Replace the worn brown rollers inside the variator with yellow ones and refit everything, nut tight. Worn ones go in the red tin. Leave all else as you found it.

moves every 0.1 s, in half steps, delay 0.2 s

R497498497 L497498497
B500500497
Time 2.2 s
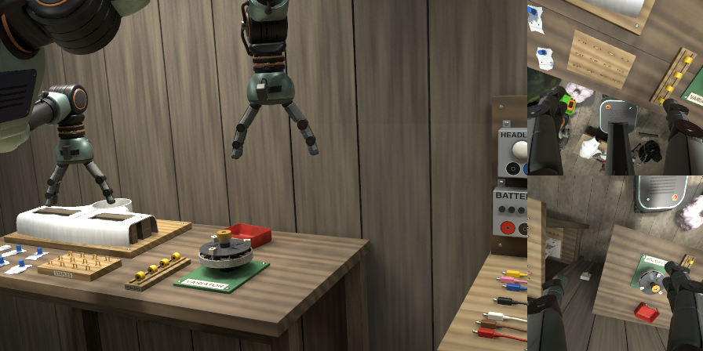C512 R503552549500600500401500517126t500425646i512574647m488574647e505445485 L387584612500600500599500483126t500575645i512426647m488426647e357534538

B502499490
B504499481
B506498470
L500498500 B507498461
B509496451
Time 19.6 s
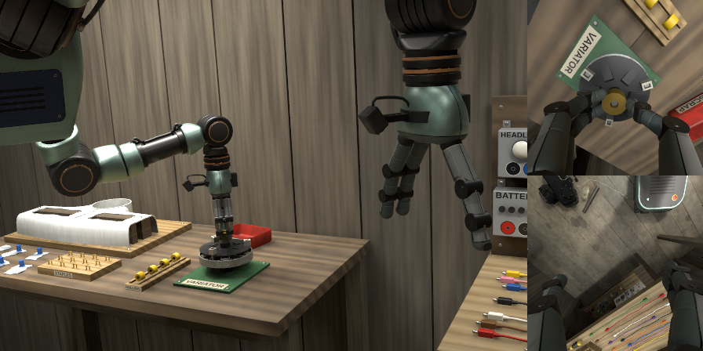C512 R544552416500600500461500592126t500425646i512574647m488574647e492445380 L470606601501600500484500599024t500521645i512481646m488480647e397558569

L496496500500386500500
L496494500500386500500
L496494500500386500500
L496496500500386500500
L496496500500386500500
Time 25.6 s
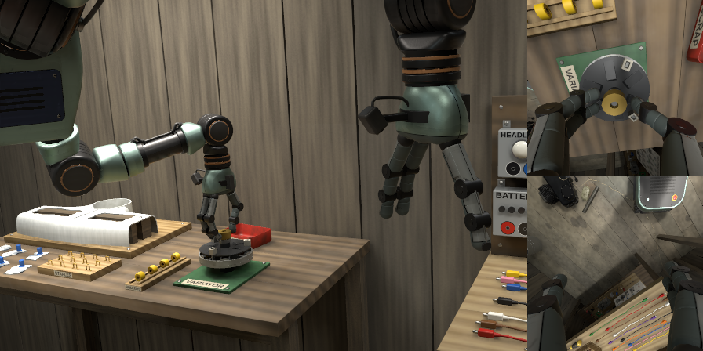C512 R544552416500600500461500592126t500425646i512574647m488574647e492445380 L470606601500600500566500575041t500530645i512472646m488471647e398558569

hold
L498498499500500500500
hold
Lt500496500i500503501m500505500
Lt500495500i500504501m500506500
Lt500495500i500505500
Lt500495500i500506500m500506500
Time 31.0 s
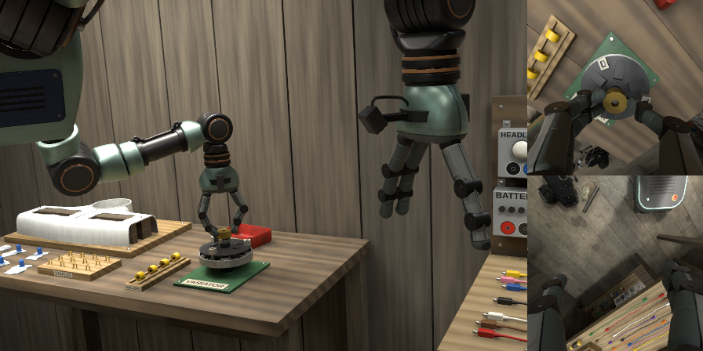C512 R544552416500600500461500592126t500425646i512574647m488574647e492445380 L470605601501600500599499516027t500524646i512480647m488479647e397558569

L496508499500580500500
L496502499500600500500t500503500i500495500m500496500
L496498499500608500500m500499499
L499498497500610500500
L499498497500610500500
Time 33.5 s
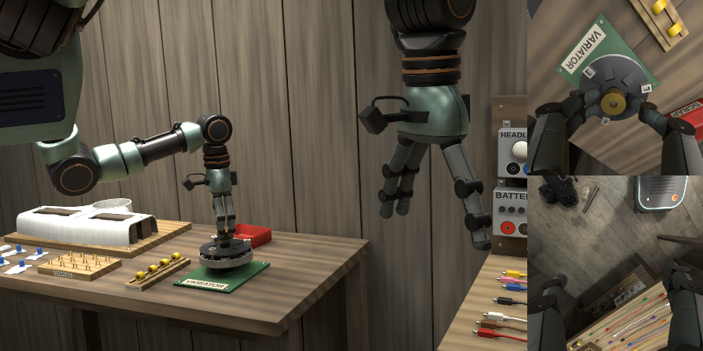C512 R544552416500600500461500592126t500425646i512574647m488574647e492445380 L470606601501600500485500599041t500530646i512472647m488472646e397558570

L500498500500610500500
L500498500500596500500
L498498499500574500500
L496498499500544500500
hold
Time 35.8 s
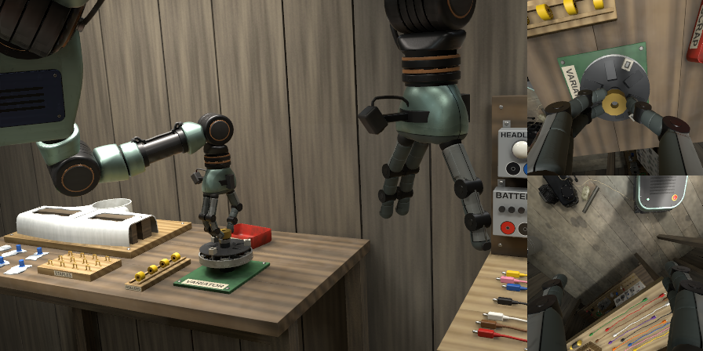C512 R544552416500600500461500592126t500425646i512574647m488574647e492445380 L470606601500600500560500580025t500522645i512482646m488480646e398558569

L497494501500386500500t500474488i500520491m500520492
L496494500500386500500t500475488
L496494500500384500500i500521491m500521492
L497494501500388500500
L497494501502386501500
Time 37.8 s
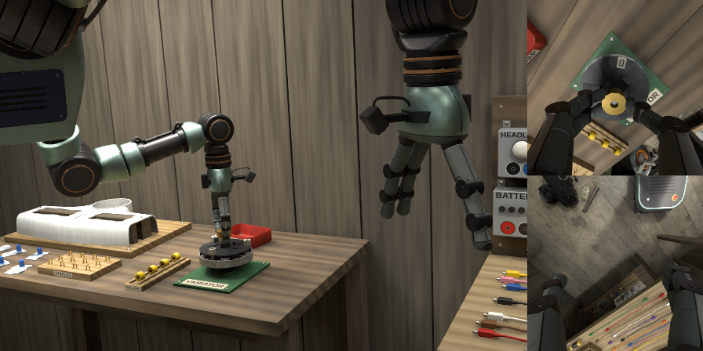C512 R544552416500600500461500592126t500425646i512574647m488574647e492445379 L471605600500600500517500401024t500521645i512482646m488480646e398558569

L494490500498388499500
L494490500500386500500
L494490498500396500500
L496490499500412500500
L496490499500440500500
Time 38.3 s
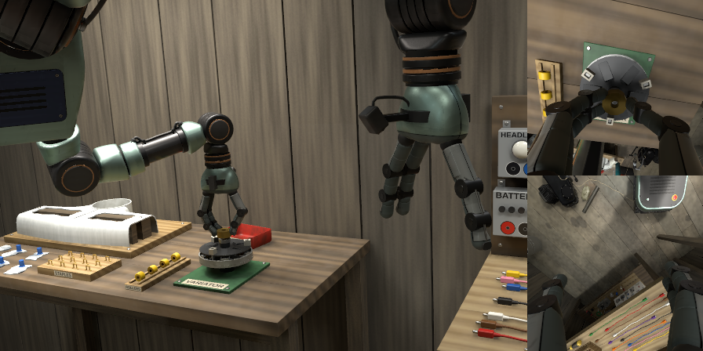C512 R544552417500600500461500592126t500425646i512574647m488574647e492445379 L471605601500600500596500472024t500522645i512482646m488480646e397558569

L496490499500470500500
hold
hold
L496490499500502500500t500480492i500515494m500515494
L496490499500504500500t500493498i500505498m500505498
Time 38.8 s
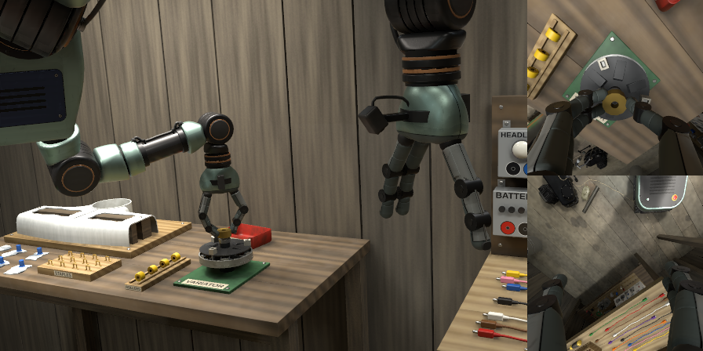C512 R544552417500600500461500592126t500425646i512574647m488574647e492445380 L471605601500600500598500518024t500522645i512482646m488480646e398558569

L497490497500506500500t500501500i500499500m500499500
L497492497501510498500t500502500i500498500m500498500
L499498497501530498500t500502499i500497500m500497500
L498506499500554500500t500503500i500496500m500496500
L498506499500582500500t500506500i500492500m500494500
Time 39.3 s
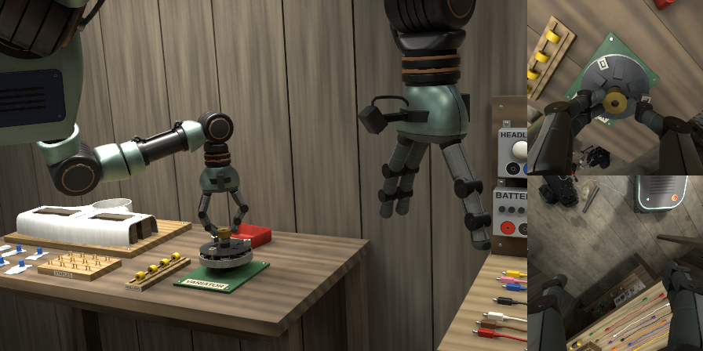C512 R544552416500600500461500592126t500425646i512574647m488574647e492445380 L471604601500600500599500514028t500524645i512480647m488479646e398558569

L498502499500600500500
L496500499500608500500t500502500
L496498499500612500500
L496498499500612500500m500499500
L496498499500612500500
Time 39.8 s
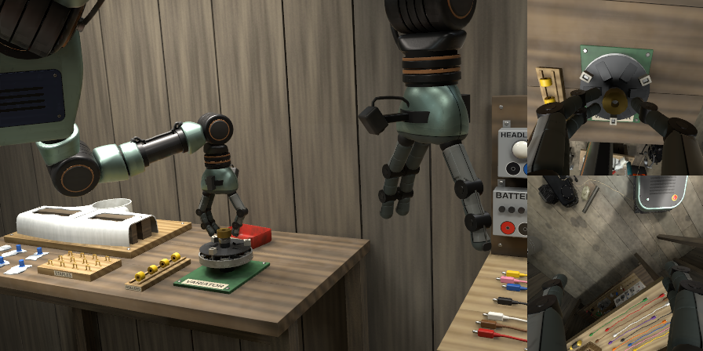C512 R544552416500600500461500592126t500425646i512574647m488574647e492445380 L471605601500600500588500453041t500530645i512473647m488473646e398558569

L496498499500614500500
L496498499500614500500
L496498500501612498500
L496498500501614498500
L497498501500616500500
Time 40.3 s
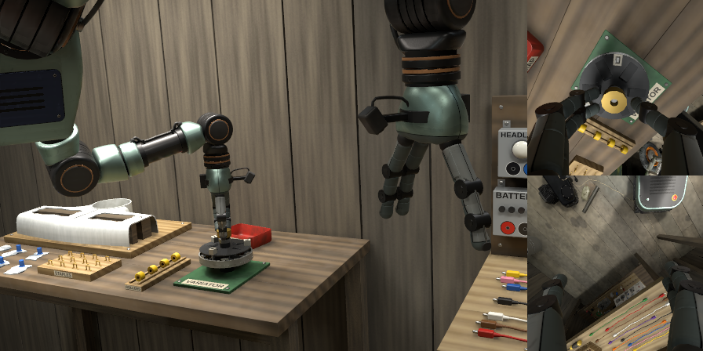C512 R544552416500600500461500592126t500425646i512574647m488574647e492445380 L470605600500600500497500400041t500530645i512472647m488472646e398558569

L497498501500614500500
L497500501500616500500
L497500501500614500500
L497498501500614500500
L497498501500612500500
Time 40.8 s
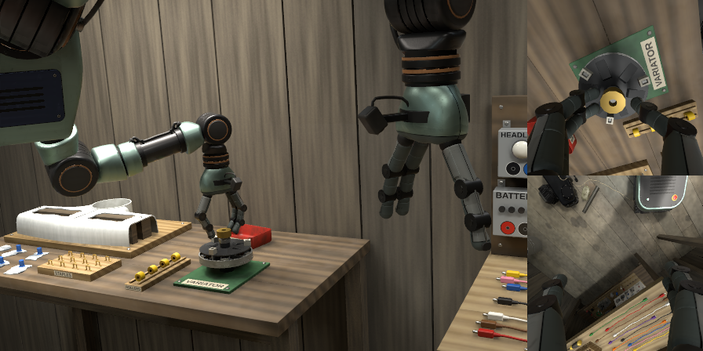C512 R544552416500600500461500592126t500425646i512574647m488574647e492445380 L470605600500600500413500451041t500530645i512472647m488472646e397558569

L497498501500614500500
L499498502501614498500
L499498502501614498500
L499498502500612500500
L500498500500614500500
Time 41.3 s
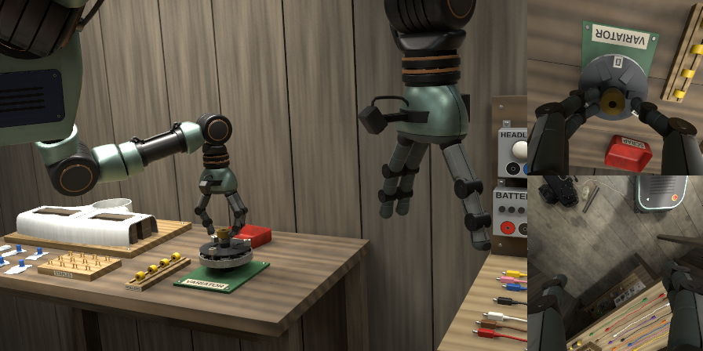C512 R544552416500600500461500592126t500425646i512574647m488574647e492445380 L470605601500600500412500548041t500530645i512472647m488472646e397558569

L500498500500612500500
L498498499502614501500
L498498499502614501500
L498498499500612500500
L500498500500610500500
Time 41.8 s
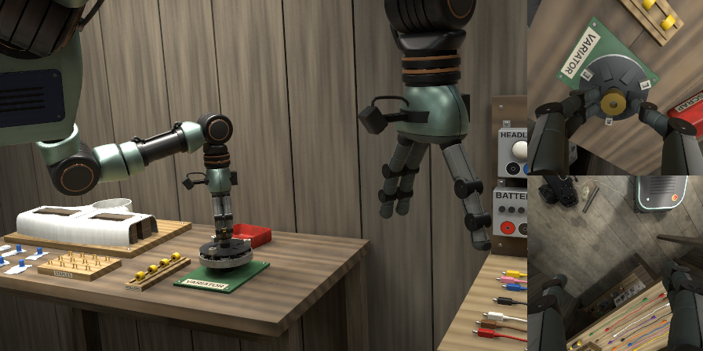C512 R544552416500600500461500592126t500425646i512574647m488574647e492445380 L470605601500600500485500599041t500530645i512472647m488472646e398558569

L500498500500596500500
L498500499500576500500
L497500501500544500500
hold
L498498499
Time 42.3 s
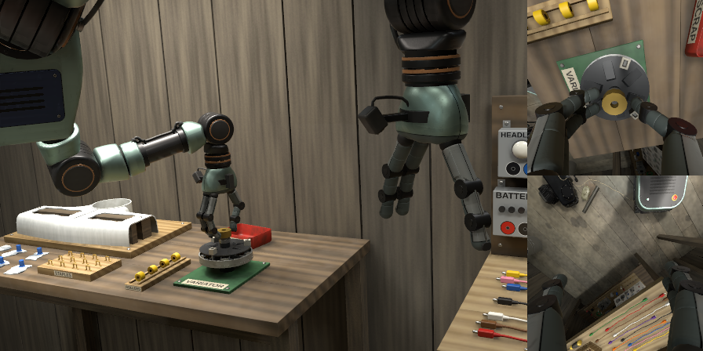C512 R544552416500600500461500592126t500425646i512574647m488574647e492445380 L470605601500600500574500567041t500530645i512472647m488472646e398558569

hold
Lt500496500i500504500m500504500
Li500505500m500505500
Lt500495500i500505500
Lt500496500i500505500m500505500
Lt500496500i500505500m500504500
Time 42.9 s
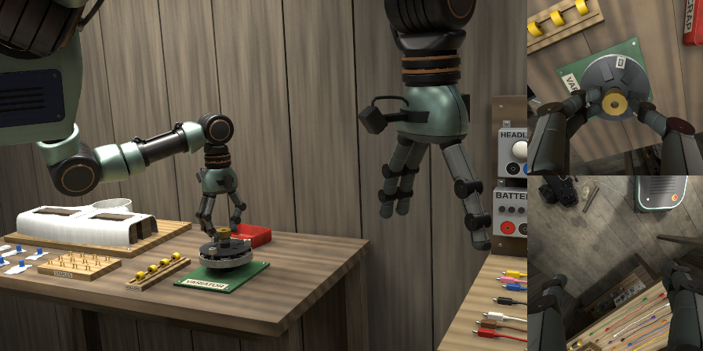C512 R544552416500600500461500592126t500425646i512574647m488574647e492445380 L470605601500600500579500561036t500527645i512474647m488474646e398558569

Lt500496500i500505500m500504500
Lt500501500i500505500m500500501
Lt500499500i500501500m500501500
Lt500489496i500507497m500509497
Lt500478491i500514494m500516494
L497498501501496498500t500480492
L497496501501472498500t500480492i500514495
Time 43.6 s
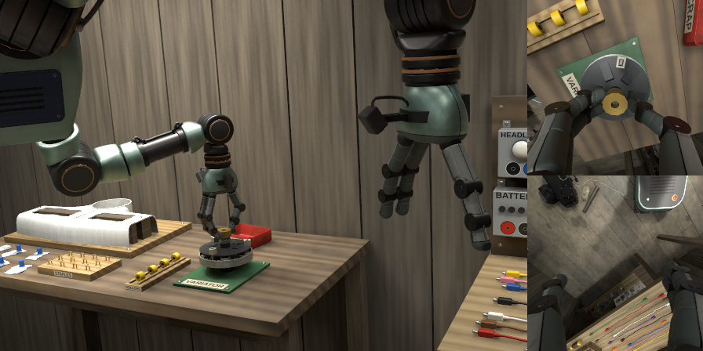C512 R544552416500600500461500592126t500425646i512574647m488574647e492445380 L470605601500600500579500562027t500523645i512481647m488479647e398558569

L497496501500444500500m500515495
L497496501500416500500t500480492i500515495
L496496500500398500500t500479492m500516495
L496494500500390500500i500516494m500516494
L496494500500388500500t500479491m500517494
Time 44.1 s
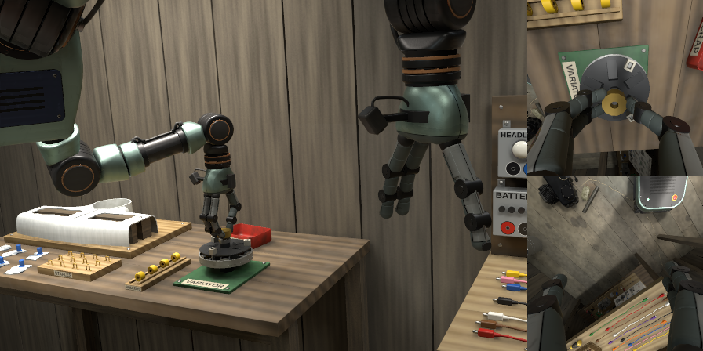C512 R544552416500600500461500592126t500425646i512574647m488574647e492445380 L470606601500600500552500586024t500522645i512481646m488480646e398558569

L496496500501386498500t500476490i500519493m500519493
L496494500501388498500t500474488i500521492m500521492
L496494500500384500500
L496494500500384500500
L496494500500386500500
